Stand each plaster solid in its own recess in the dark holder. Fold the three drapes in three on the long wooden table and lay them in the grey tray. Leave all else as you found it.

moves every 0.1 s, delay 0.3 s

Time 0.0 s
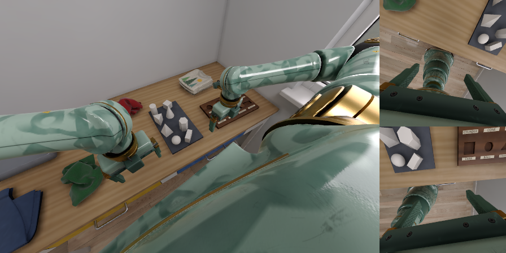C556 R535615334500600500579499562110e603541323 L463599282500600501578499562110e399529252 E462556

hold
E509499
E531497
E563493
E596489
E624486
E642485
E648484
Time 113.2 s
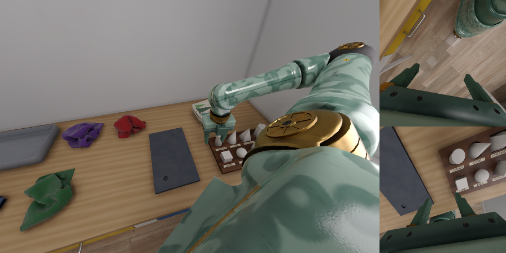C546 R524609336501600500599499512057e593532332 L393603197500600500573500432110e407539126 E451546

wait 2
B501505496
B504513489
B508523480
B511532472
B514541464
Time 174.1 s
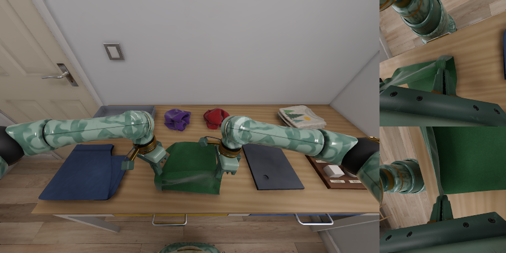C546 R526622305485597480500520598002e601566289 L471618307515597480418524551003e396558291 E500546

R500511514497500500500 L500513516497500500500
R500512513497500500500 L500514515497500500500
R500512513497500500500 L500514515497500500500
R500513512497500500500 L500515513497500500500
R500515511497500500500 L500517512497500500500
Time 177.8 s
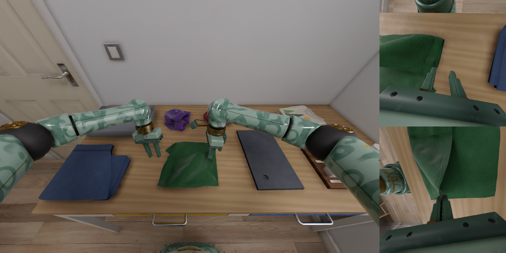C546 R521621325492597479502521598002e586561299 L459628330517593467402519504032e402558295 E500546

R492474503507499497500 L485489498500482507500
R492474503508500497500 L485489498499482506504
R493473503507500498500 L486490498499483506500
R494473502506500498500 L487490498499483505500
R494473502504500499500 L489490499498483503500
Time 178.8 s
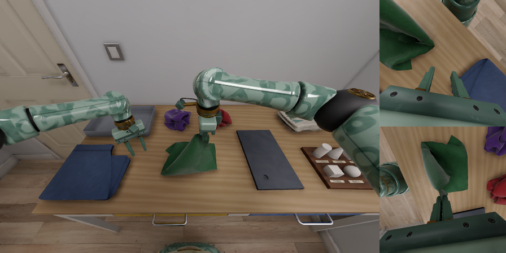C546 R513593328500600502501498600002e581541304 L446617328521594473417502444040e389549288 E500546

R496473501502500500500e496484500 L500493499494486489500
R496472501502500500500e495483500 L500493500494486489500
R495472501502500500500 L500493500494487489500
R495473502502500500500 L500493500494487489500
R496472502502500500500 L500492501494486489500
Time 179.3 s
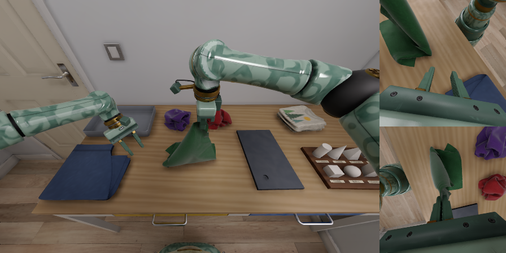C546 R511579329500600505501495600002e579531304 L445614328545585472435510424040e384551282 E500546

R496472501502500500500 L500493500494486489500e491502489
R496472501502500500500 L500492500494486489500
R496473501502500500500 L499492500494486489500
R496473502502500500500 L499492501494486489500e491511484
R495473502502500500500 L499492502494486488500e492514484
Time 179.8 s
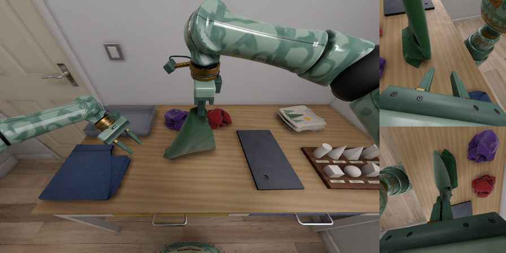C546 R508564330500600509501491600002e576521303 L445610329567570477458511410040e379553277 E500546

R495472501503500500500 L499493501494486488500e493514484
R496473501 L499492501494487489500e493511484
R497475501502500500500 L499492501494488491500e494509485
R497480501502500500500 L499494501495490492500e496511487
R498484501 L499496501497492493500e497510489
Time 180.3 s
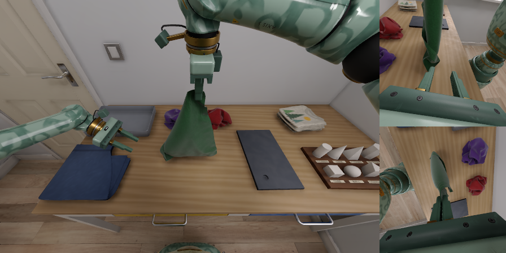C546 R506550331500599512501488599002e572511301 L445606330585552490484506401040e375558268 E500546

R498489500 L500497501498494495500e498508492
R499494500 L500498500
hold
hold
hold
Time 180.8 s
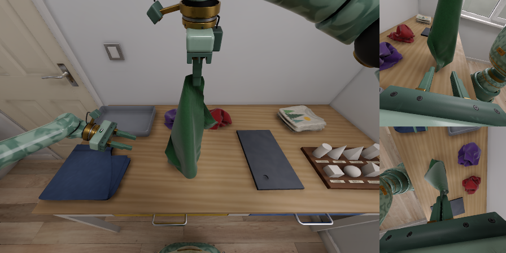C546 R504541332500599514500486599002e569507299 L444604330591541500500500400040e373562263 E500546

hold
hold
hold
hold
hold
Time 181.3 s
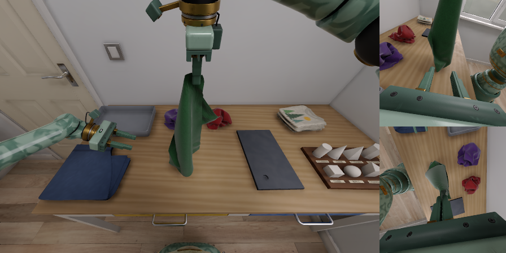C546 R505541332500599514501486599002e569507299 L444604330591541500500500400040e373562263 E500546

hold
hold
hold
hold
hold
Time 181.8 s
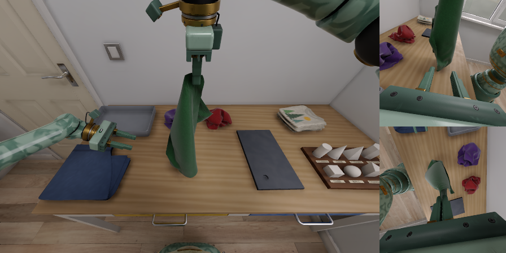C546 R505541332500599514501486599002e569507299 L444604330591541500500500400040e373562263 E500546

hold
hold
hold
hold
hold
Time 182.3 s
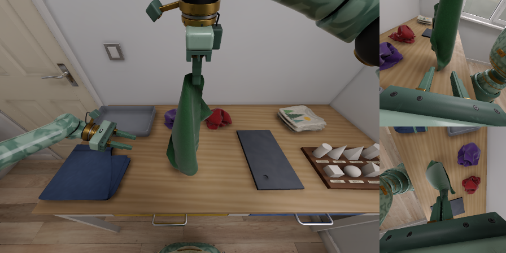C546 R505541332500599514501486599002e569507299 L444604330591541500500500400040e373562263 E500546

hold
hold
hold
hold
hold
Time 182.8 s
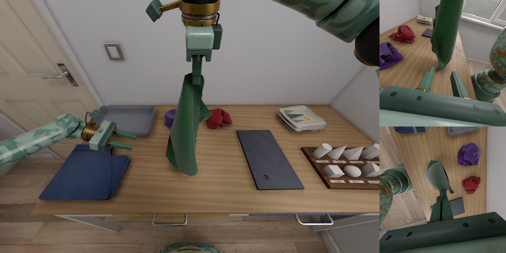C546 R505541332500599514501486599002e569507299 L444604330591541500500500400040e373562263 E500546

hold
hold
hold
R501497503501496499500
R502494507501492499500
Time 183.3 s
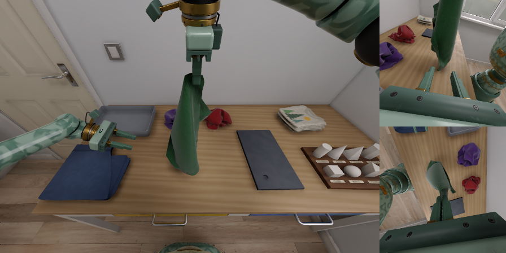C546 R505541332500599514501486599002e569507299 L444604330591541500500500400040e373562263 E500546

R503490511500487498500
R504488514500483497500
R504487516500481497500
R504488515501481497500
R503490512501481497500
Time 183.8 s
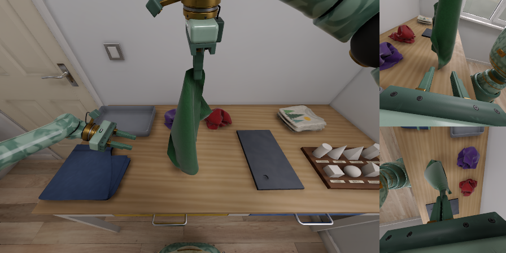C546 R506538336500599514483486598002e567507300 L444604330591541500500500400040e373562263 E500546

R502493507500481497500
R501496503500478497500
R500498500500474496500e500502500
R500500499500469495500e499499500
R500500499500464495500e499500501
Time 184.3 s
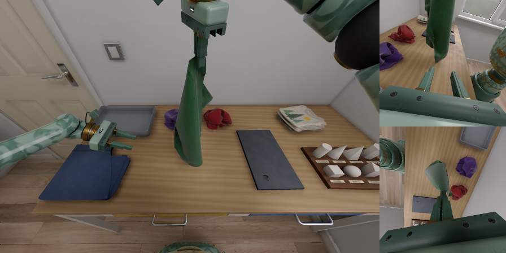C546 R507533342500599514448488585002e564509301 L444604330591541500500500400040e373562263 E500546

R500500499500461495500e501502501
R501499500500461494500e500500500
R501499500500461494500e500500500
R500499499500461494500e501499499
R500500499500461494500e502500499
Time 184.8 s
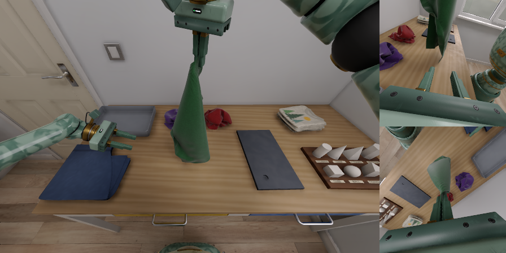C546 R507534342500599514407495536002e564509301 L444604330591541500500500400040e373562263 E500546

R500499499500461494500e500500500
R500499500500461494500e499499500
R500500499500461494500e499498500
R500500499500461494500
R500499499499461495500e501501500
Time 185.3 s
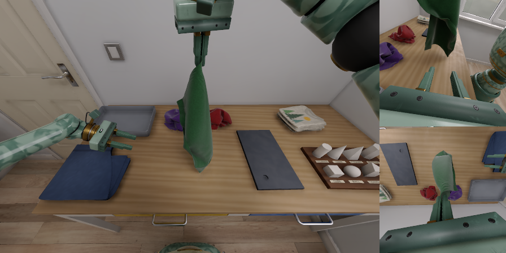C546 R507534342500599515406505467002e564509301 L444604330591541500500500400040e373562263 E500546

R501499500499461494500e500498499
R501499500500461494500e500500500
R500500499500460494500e500503501
R500500499500461494500
R500499499500466495500
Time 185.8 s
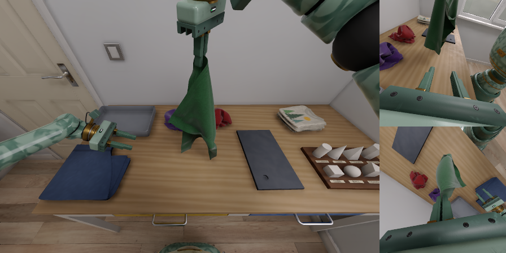C546 R507533342500599515451513414002e564509301 L444604330591541500500500400040e373562263 E500546

R500499499500471496500
R500499499499478497500
R500500499500484497500
R500499500500492498500
R500499500500497499500
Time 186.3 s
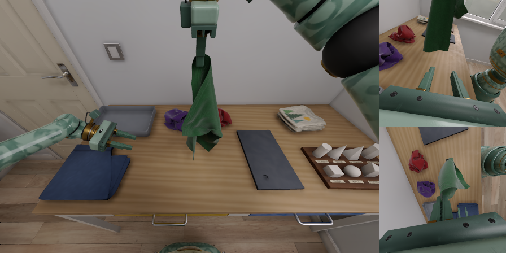C546 R507533342500599514507514401002e563513302 L444604330591541500500500400040e373562263 E500546

hold
R500500499
hold
hold
hold
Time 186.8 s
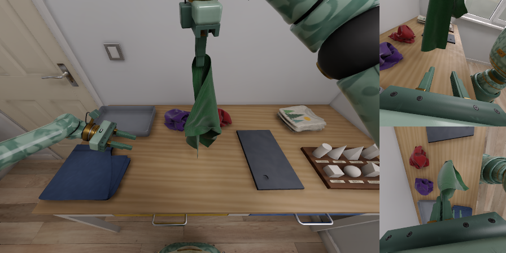C546 R507533342500599514515514402002e562513302 L444604330591541500500500400040e373562263 E500546

hold
hold
hold
hold
hold
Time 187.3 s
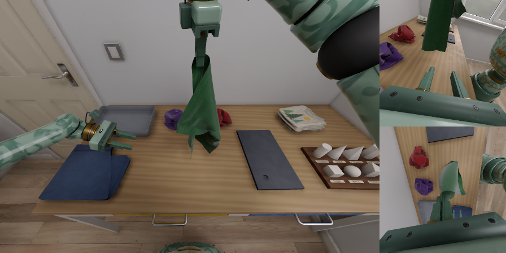C546 R507534342500599514515514402002e562513302 L444604330591541500500500400040e373562263 E500546

hold
hold
hold
hold
hold
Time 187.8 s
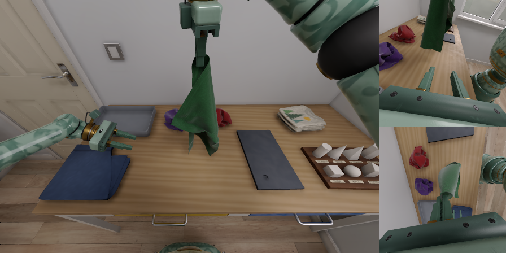C546 R507534342500599514515514402002e562513302 L444604330591541500500500400040e373562263 E500546

hold
hold
hold
hold
hold
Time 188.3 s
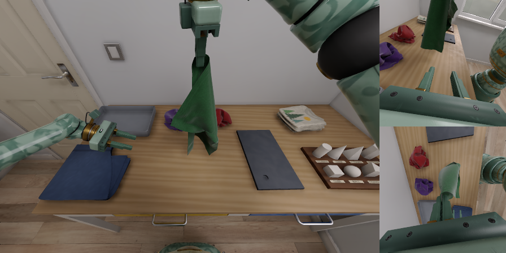C546 R507534342500599514515514402002e562513302 L444604330591541500500500400040e373562263 E500546

hold
hold
hold
hold
hold
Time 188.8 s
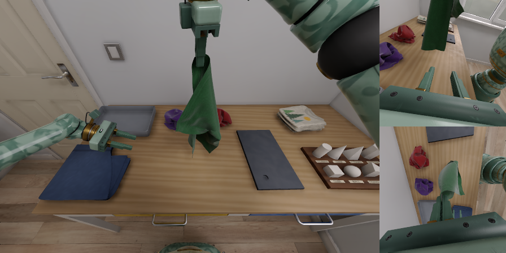C546 R507534342500599514515514402002e562513302 L444604330591541500500500400040e373562263 E500546

hold
hold
hold
hold
hold
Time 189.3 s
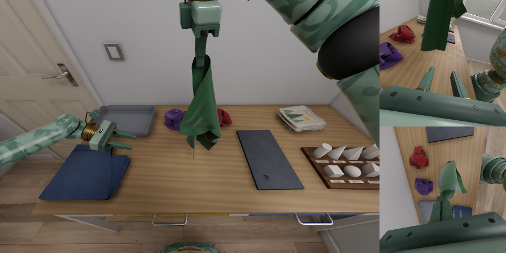C546 R507534342500599514515514402002e562513302 L444604330591541500500500400040e373562263 E500546

hold
hold
hold
hold
hold
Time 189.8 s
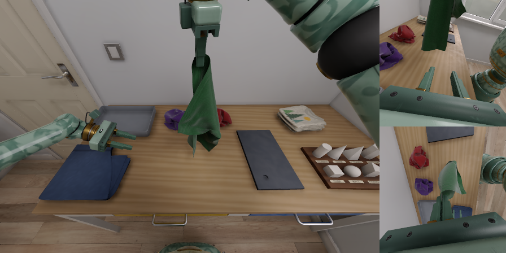C546 R507534342500599514515514402002e562513302 L444604330591541500500500400040e373562263 E500546

hold
hold
hold
hold
hold
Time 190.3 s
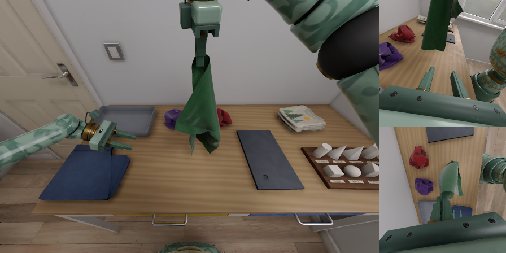C546 R507534342500599514515514402002e562513302 L444604330591541500500500400040e373562263 E500546

hold
hold
hold
L506493499e500502499
L512486498e501505499
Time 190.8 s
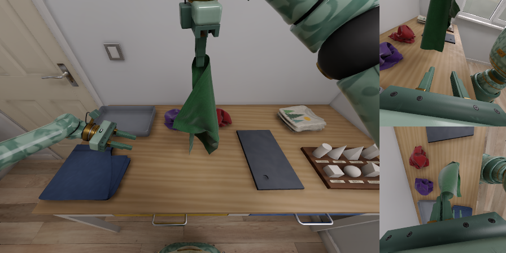C546 R507534342500599514515514402002e562513302 L444604330591541500500500400040e373562263 E500546

L519479497e501504499
L523473497500500501497e501500501
L525470496
L526470496
L526470497
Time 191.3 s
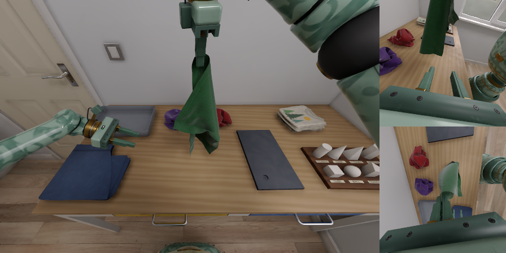C546 R507534342500599514515514402002e562513302 L451596330591542500500500400037e373563263 E500546

L526470497500500501500
L526470497
L526471496500500500497
L523474496500500500500
L519477497
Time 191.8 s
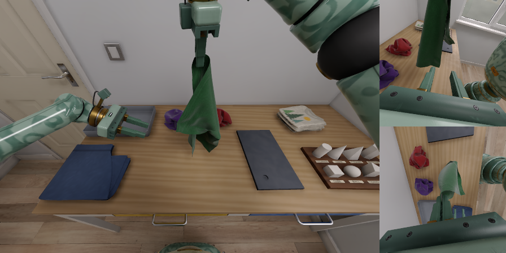C546 R507534342500599514515514402002e562513302 L465581328590543500500500400037e375560268 E500546

L515483498
L511488499500500500500
L506493499
hold
hold
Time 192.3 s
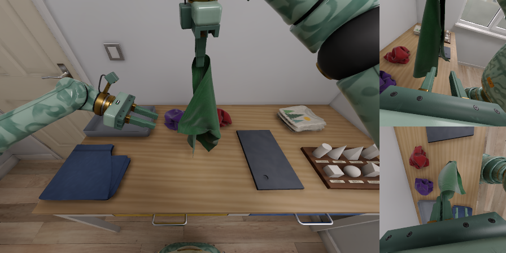C546 R507534342500599514515514402002e562513302 L474570327590543500500500400034e377558273 E500546

hold
hold
hold
hold
hold
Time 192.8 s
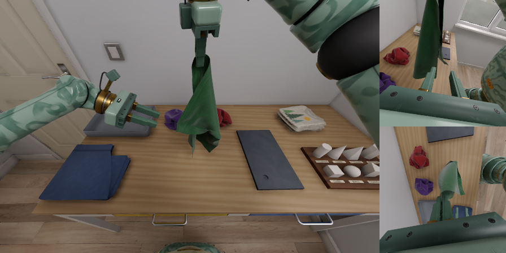C546 R507534342500599514515514402002e562513302 L475569327590543500500500400034e378557273 E500546

hold
hold
hold
hold
hold
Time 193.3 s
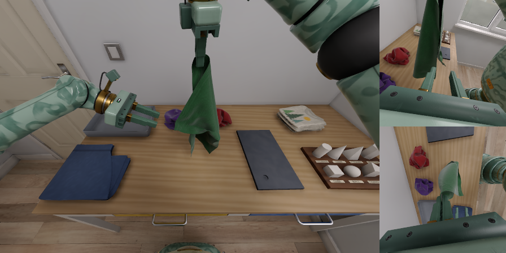C546 R507534342500599514515514402002e562513302 L475569327590543500500500400034e377557273 E500546

hold
hold
hold
hold
hold
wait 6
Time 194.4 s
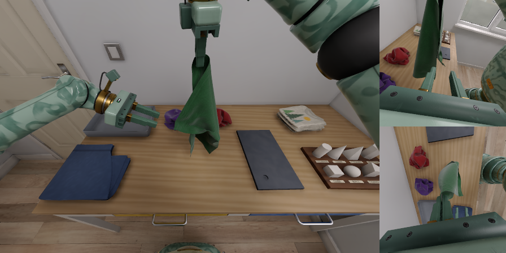C546 R507534342500599514515514402002e562513302 L475569327590543500500500400034e378557273 E500546

hold
hold
hold
hold
hold
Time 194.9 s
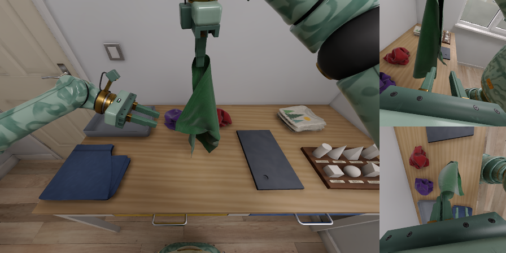C546 R507534342500599514515514402002e562513302 L475569327590543500500500400034e377557273 E500546

hold
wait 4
L505501498500500500507e501496503
L512503497500500500519e503499505
L519506496
L524508495
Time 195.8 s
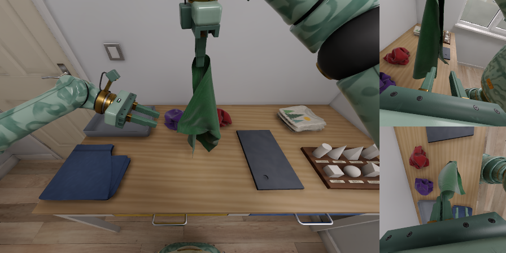C546 R507534342500599514515514402002e562513302 L475570326590543500500500400035e378557273 E500546

L526510496
L525511498
L522511499
L518509500
L514506500
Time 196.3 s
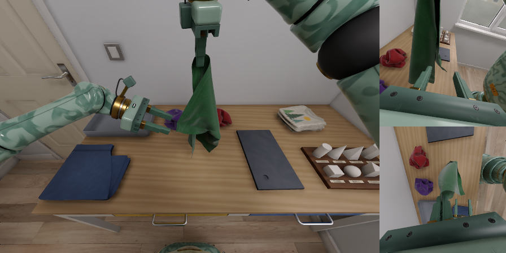C546 R507533342500599514515514402002e562513302 L487574325590543499500500400053e383560279 E500546

L510504499
L505502499
hold
hold
L500499500501500500482
